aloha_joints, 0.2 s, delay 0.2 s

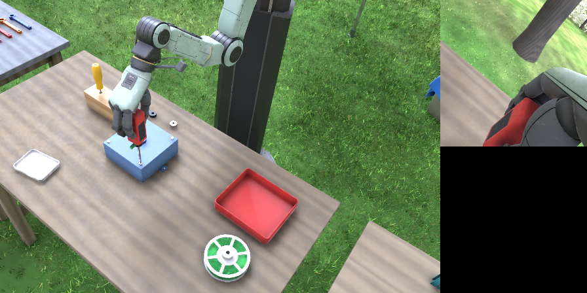R joints 30 14 113 7 -90 -8, 578 -232 241, 2 1 -100, 95 -32 2, 35, tips 19 28 148, 31 82 150, 8 83 149, -14 52 68. Torso joints 783. Camera 1288 113 1021, -67 -10 -74, -22 97 7
[0.522, 0.238, 1.980, 0.130, -1.565, -0.143, 0.30, 0.019, 0.028, 0.148, 0.031, 0.082, 0.150, 0.008, 0.083, 0.149, -0.014, 0.052, 0.068, 0.783]

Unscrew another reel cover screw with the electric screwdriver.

[0.527, 0.258, 2.012, 0.134, -1.620, -0.140, 0.18, 0.023, 0.070, 0.133, 0.028, 0.060, 0.143, 0.007, 0.062, 0.141, -0.014, 0.052, 0.068, 0.783]
